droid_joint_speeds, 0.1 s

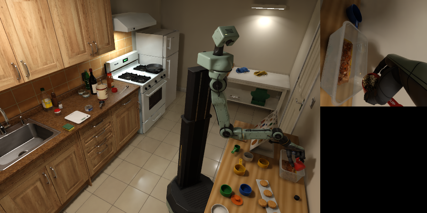R joints -47 12 94 -8 -54 -46, 553 434 1022, 65 -12 -75, 17 98 0, 40, tips 19 14 149, 20 93 150, 8 54 76, -14 51 68. Torso joints 821. Base. Camera 1057 -873 2085, -78 35 -52, 40 92 1

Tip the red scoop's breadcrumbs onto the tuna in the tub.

[-0.19, -0.17, -0.02, -0.67, 0.42, 0.25, 0.78, 0.000, 0.000, 0.000, 0.000, 0.000, 0.000, 0.000, 0.000, 0.000, 0.000, 0.000, 0.000, 0.000, 0.000, 0.000, 0.00]
